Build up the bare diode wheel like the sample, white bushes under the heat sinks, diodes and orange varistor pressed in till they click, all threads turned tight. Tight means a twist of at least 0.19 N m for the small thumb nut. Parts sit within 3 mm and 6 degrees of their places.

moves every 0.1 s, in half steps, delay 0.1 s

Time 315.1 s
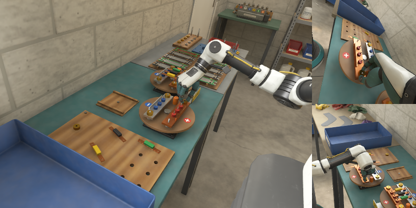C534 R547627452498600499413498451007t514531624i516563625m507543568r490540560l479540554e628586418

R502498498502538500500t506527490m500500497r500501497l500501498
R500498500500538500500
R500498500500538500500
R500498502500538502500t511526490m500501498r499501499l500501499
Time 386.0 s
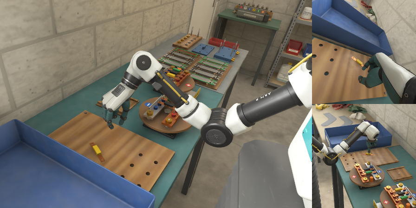C534 R481627401501600499424500435010t515529624i515565626m506543574r490540566l479539559e562608386

R444536446502512502500
R462534463502508502500
R482528481500504502500
R494520493
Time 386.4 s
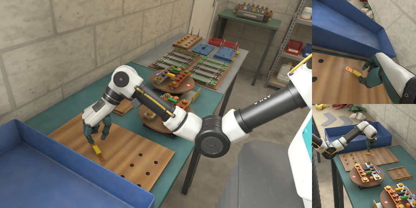C534 R469634391500600500419500441010t515529624i515565626m506543574r490540566l479539559e555606374

R502510498
R502502498
hold
hold
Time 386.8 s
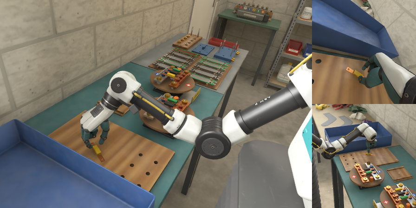C534 R468638390500600500419500442010t515529624i515565626m506543574r490540566l479539559e556606374

hold
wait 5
R504498497
hold
hold
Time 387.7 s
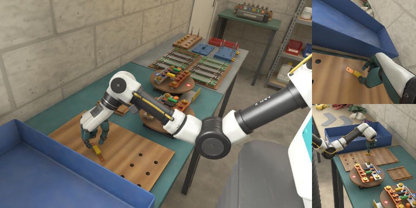C534 R468638390500600500419500442010t515529624i515565626m506543574r490540566l479539559e556606374

hold
R505506497
R509518494
R507522494
R503516495
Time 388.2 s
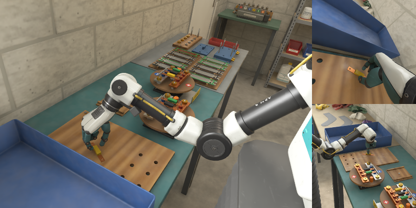C534 R469640389500600500419500442010t515529624i515565626m506543574r490540566l479539559e557607373

R502510498
R502508498
hold
hold
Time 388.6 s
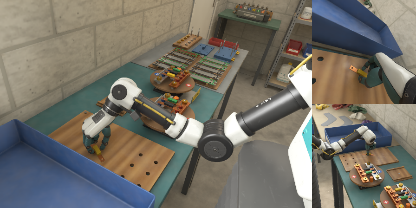C534 R469644389500600500419500442010t515529624i515565626m506543574r490540566l479539559e558608373

hold
Rt500504500i501494500
hold
Rt500504500i501494500
Rt500504500i500494500
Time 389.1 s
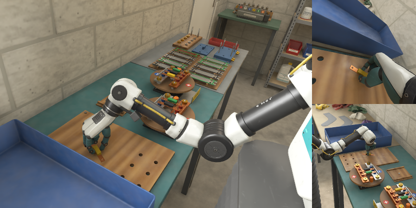C534 R469644389500600500419500442006t515532624i516561626m506544574r490540566l479539559e558608373

Rt500501500i500497499
Rt500505498i500493497m500500499r500500499l500500499
Rt501510497i502490496m500500497r500500497l500500497
Rt501512496i502489496l501500497
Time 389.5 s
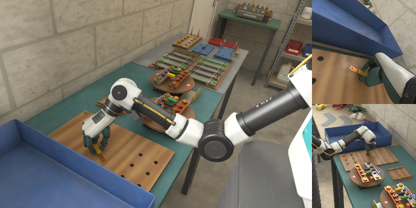C534 R469644389500600500419500442004t515532625i516558626m506544574r490540566l479539559e558608373

Rt501512496m500500497r500500497
Rm500500497r500500497l501501498
Rt501511497m500500497l501501498
Rm500500497r500500497l500500498
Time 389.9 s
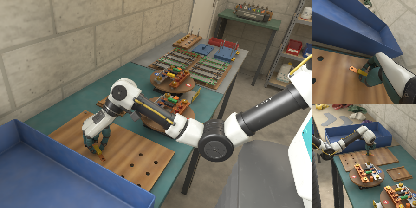C534 R469644389500600500419500442003t515533624i516558625m506544570r490540562l479539556e558608373

Rm500500497l500500498
R502490498m500500497r500501497l500500498
R502480500
R514462507500496500500m500500497l500501498
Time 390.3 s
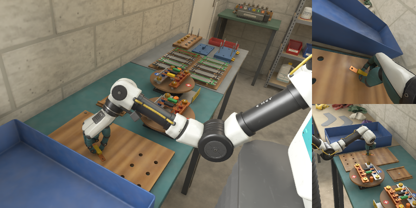C534 R469643389500600500419500442003t515533624i516558625m506544566r490540559l479540553e558608373

R534444524500492500500
R553438540500488500500m500501498r499501499
R567440549500486500500
R575444556500484500500
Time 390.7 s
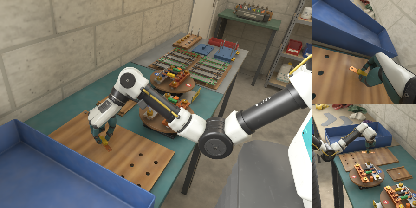C534 R475634394499600500421499438003t515533624i516558625m506544564r490541557l479541551e560609378

R579450557500482498500r500501499l500501499
R580454559500480498500
R580458559500480498500
R580462561500482498500
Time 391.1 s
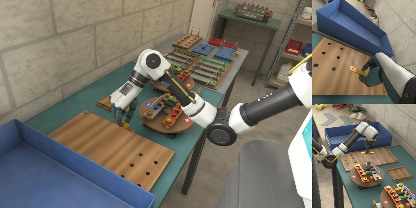C534 R491624406499600500430500429003t515533624i516558625m506545563r490542556l478542551e570610395

R582464561500482498500
R584466560500482500500
R584470560500480500500
R580478559498482500500
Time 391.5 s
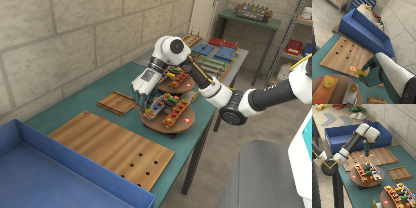C534 R508617419500600501440500420003t515533624i516558625m506545563r490542556l478542550e587604417

R573488554498484498500
R558500543500486498500
R536512527
R517516511500496500500
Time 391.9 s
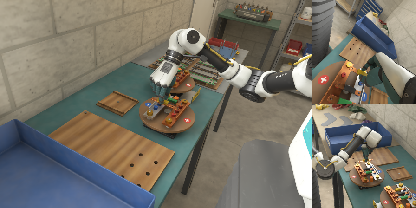C534 R523615430500600500450500413003t515533624i516558625m506545563r490542556l478542550e604590433

R506512501
R502506500
hold
R500498498
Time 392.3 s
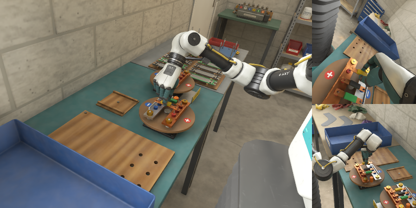C534 R525618432500600500452500412003t515533624i516558625m506545563r490542556l478542550e608589434

hold
hold
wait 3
R499496496
hold
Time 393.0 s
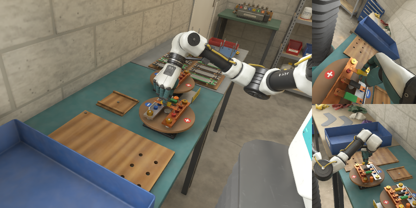C534 R525618432500600500452500413003t515533624i516558625m506545563r490542556l478542550e607589434

R500496498
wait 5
R500500498
R502504498500498500500
R502508498
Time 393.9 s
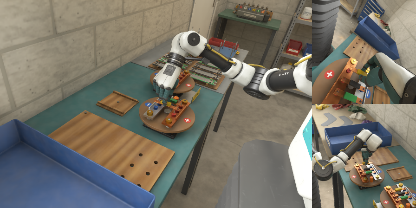C534 R525618432500600500452500413003t515533624i516558625m506545563r490542556l478542550e607590433

R502506498500498500500
R502504498
R502502498
R500504498
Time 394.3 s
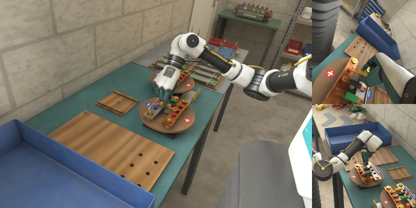C534 R525620432500600500453500412003t515533624i516558625m506545563r490542556l478542550e607590433

R500506498
R499506496
R501506496
R502508498
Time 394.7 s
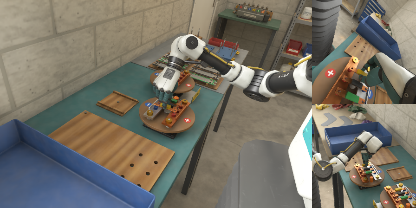C534 R525622432500600500453500412003t515533624i516558625m506545563r490542556l478542550e607591432

R500508498
R500506498
R500502498
hold
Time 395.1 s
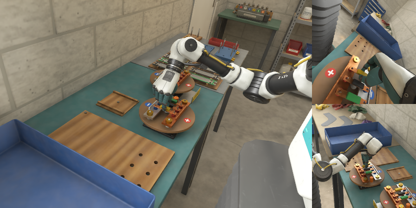C534 R525624432500600500453500412003t515533624i516558625m506545563r490542556l478542550e607593431

hold
hold
Rt501506499i501495499
R502494498t500501500i500499500
R502490498t500498500i500502500
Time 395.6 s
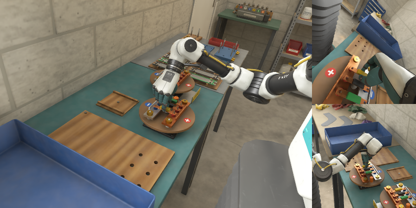C534 R525624432500600500453500412004t515533624i516559626m506545563r490542556l478542550e607593431

R502488498t500496500i499504500
R500482498t500493499i499508499m500500502r500499502l500499501
R498474502t500494500m500499506r500497503l501498505
R493454514t500497500m500499504r500499506l500499504
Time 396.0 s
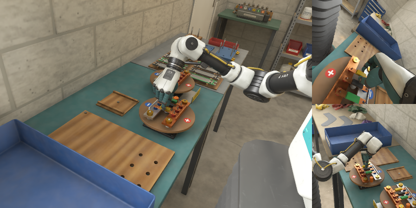C534 R525622432500600500453500412013t515527624i515565625m506545564r490541557l478541551e607592432

R487436525m500498505r500499504l501498504
R485426534t500501500m500499504r500500503l501499504
R483424536m500499504r500500502l501499504
R485430534r500500502
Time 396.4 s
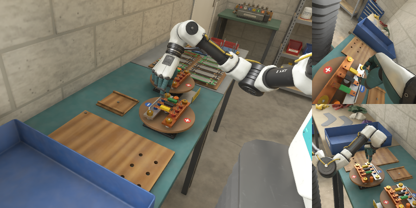C534 R523609438500600500453500412014t515526624i515568625m506543571r490540562l479539557e602587435

R487442527m500500502r500500502
R491458518m500501502r500500502l500500501
R496472509r500500502
R498486502
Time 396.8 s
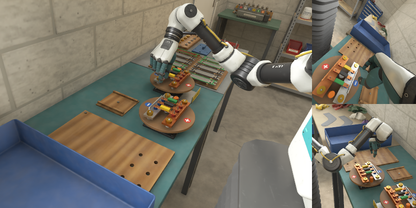C534 R520599444500600500453500412014t515526624i515568625m506543573r490540565l479539559e594583437

hold
R502496498
hold
hold
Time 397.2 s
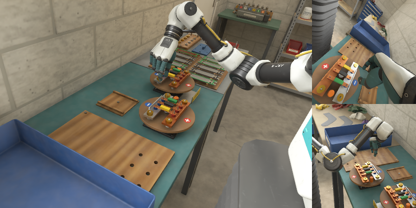C534 R520598444500600500453500412014t515526624i515568625m506543574r490540566l479539560e593582437

hold
hold
hold
hold
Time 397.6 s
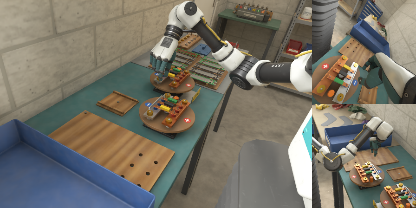C534 R520598444500600500453500412014t515526624i515568625m506543574r490540566l479539560e593582437

done
